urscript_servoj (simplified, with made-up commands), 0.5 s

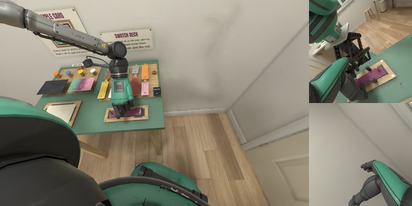R joints 52 40 -12 141 27 -73 118, 502 -129 1256, 63 78 -4, 78 -62 11, 96, tips 15 -12 123, 21 106 124, 4 106 125, -13 107 122, -28 104 102. L joints -32 127 17 117 -42 73 52, 314 272 847, -1 4 -100, 89 45 0, 24, tips 17 -20 107, 16 -74 107, 6 -44 74, -10 -41 65, -22 -40 59. Torso joints 208. Base. Head 23 47. Camera 144 31 1245, 50 26 -82, 38 -92 -6
right: servoj([0.9086, 0.6933, -0.2039, 2.4536, 0.4639, -1.2827, 2.0650])
right: rq_move(0)
right: set_thumb([0.015, -0.012, 0.123])
right: set_index([0.021, 0.106, 0.124])
right: set_middle([0.004, 0.106, 0.125])
right: set_ring([-0.013, 0.107, 0.122])
right: set_little([-0.028, 0.104, 0.102])
left: servoj([-0.5649, 2.2176, 0.2947, 2.0394, -0.7252, 1.2705, 0.9046])
left: rq_move(192)
left: set_thumb([0.017, -0.020, 0.107])
left: set_index([0.016, -0.074, 0.107])
left: set_middle([0.006, -0.044, 0.074])
left: set_ring([-0.010, -0.041, 0.065])
left: set_little([-0.022, -0.040, 0.059])
set_torso([0.208])
set_base([0.000, 0.000, 0.0000])
set_head([0.3964, 0.8145])

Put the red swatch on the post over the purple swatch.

right: servoj([0.9088, 0.6938, -0.2028, 2.4547, 0.4648, -1.2841, 2.0652])
left: servoj([-0.5121, 2.1436, 0.2583, 1.8800, -0.5642, 1.1999, 1.1309])
left: rq_move(193)
left: set_thumb([0.017, -0.021, 0.107])
left: set_middle([0.006, -0.044, 0.073])
left: set_ring([-0.010, -0.040, 0.066])
set_base([0.000, 0.000, -0.0004])
